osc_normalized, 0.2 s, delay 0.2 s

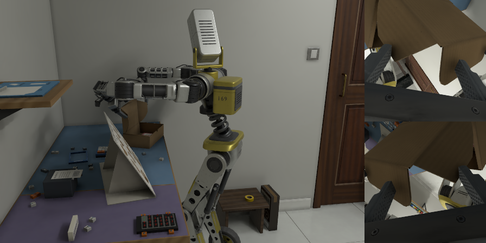R 502 -110 223, -34 67 -66, -17 -73 -66, 95. L 472 119 222, -17 -73 -66, 34 -67 66, 95. Base. Camera -524 1630 685, 38 -88 -29, -92 -40 -1

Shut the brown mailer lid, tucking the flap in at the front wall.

[-0.101, 0.048, -0.074, 0.007, -0.079, 0.003, -0.72, -0.082, -0.065, -0.074, 0.011, -0.088, 0.009, -0.68, 0.000, 0.000, 0.000]
